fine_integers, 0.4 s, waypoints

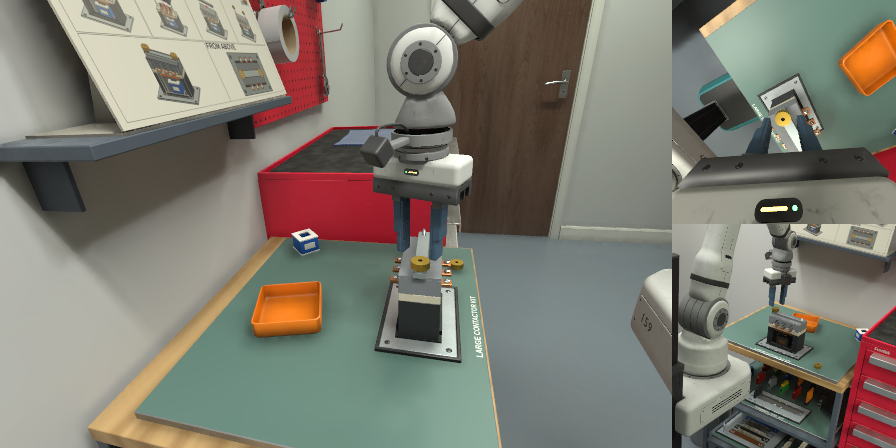R 472 24 973, -1 0 -100, 94 -34 -1, 36. Base. Camera 429 458 1199, 31 -86 -40, -95 -31 -7
47200,2398,97303,-25669,-18020,61,3601,0,0,0

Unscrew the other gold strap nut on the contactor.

47010,2336,95303,-25601,-18097,60,3601,-2,0,0
